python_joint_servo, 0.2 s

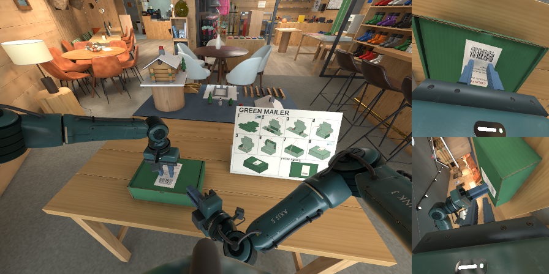R joints 72 20 -127 121 -34 -75 34, 393 46 143, 79 58 -19, -26 3 -97, 12. L joints 91 31 -112 88 91 -68 48, 497 149 103, 1 0 -100, 15 99 0, 30. Torso joints 449. Base. Head 0 39. Camera 115 0 588, 78 0 -63, 0 -100 0
right.servo_j([1.262, 0.355, -2.223, 2.103, -0.602, -1.314, 0.585])
right.gripper.move(0.012)
left.servo_j([1.587, 0.535, -1.955, 1.533, 1.595, -1.195, 0.837])
left.gripper.move(0.030)
torso.move(0.449)
base.move(0.000, 0.000, 0.000)
head.move(-0.001, 0.679)

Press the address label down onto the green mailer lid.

right.servo_j([1.266, 0.357, -2.221, 2.108, -0.598, -1.314, 0.583])
left.servo_j([1.575, 0.549, -1.967, 1.567, 1.573, -1.178, 0.862])
torso.move(0.447)
head.move(-0.002, 0.680)
